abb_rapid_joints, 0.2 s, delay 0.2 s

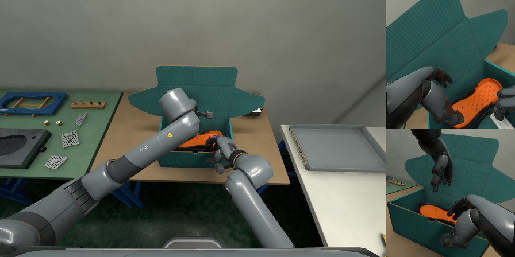R joints -20 18 -33 130 -3 -48 42, 445 -63 156, 19 47 -86, 98 -2 21, 45, tips 17 15 124, 26 77 125, 6 77 125, -15 78 121. L joints 29 22 -46 113 9 -87 54, 545 7 221, 2 -6 -100, -99 10 -2, 75, tips 17 -2 123, 28 -94 125, 6 -93 125, -17 -95 121. Torso joints 763. Base. Head 0 52. Camera 126 0 711, 62 0 -79, 0 -100 0
T_ROB_R: MoveAbsJ [-19.9,17.7,-33.2,129.8,-2.6,-48.2,42.3], vmax, fine, tool0;
T_ROB_R: g_MoveTo 45.4;
T_ROB_R: Set_thumb [17.2,15.3,123.7];
T_ROB_R: Set_index [26.3,77.0,124.8];
T_ROB_R: Set_middle [5.6,77.4,124.7];
T_ROB_R: Set_ring [-15.3,77.8,121.2];
T_ROB_L: MoveAbsJ [29.0,21.9,-45.7,112.8,8.7,-87.5,54.5], vmax, fine, tool0;
T_ROB_L: g_MoveTo 75.3;
T_ROB_L: Set_thumb [16.9,-1.6,123.3];
T_ROB_L: Set_index [27.8,-93.5,124.9];
T_ROB_L: Set_middle [5.6,-93.3,124.6];
T_ROB_L: Set_ring [-16.9,-94.9,121.4];
Set_torso [762.8];
Set_base [0.0,0.0,0.0];
Set_head [0.1,51.9];

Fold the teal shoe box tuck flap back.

T_ROB_R: MoveAbsJ [-19.6,15.8,-34.2,125.7,-4.5,-45.4,42.5], vmax, fine, tool0;
T_ROB_R: g_MoveTo 31.7;
T_ROB_R: Set_thumb [17.2,21.8,123.7];
T_ROB_R: Set_index [25.0,68.6,124.8];
T_ROB_R: Set_middle [5.6,69.0,124.7];
T_ROB_R: Set_ring [-15.0,69.5,121.2];
T_ROB_L: MoveAbsJ [18.9,27.8,-27.6,125.6,23.8,-80.8,49.4], vmax, fine, tool0;
T_ROB_L: g_MoveTo 59.7;
T_ROB_L: Set_thumb [16.9,-9.8,123.4];
T_ROB_L: Set_index [27.6,-86.6,124.8];
T_ROB_L: Set_middle [5.6,-85.0,124.7];
T_ROB_L: Set_ring [-16.6,-88.1,121.4];
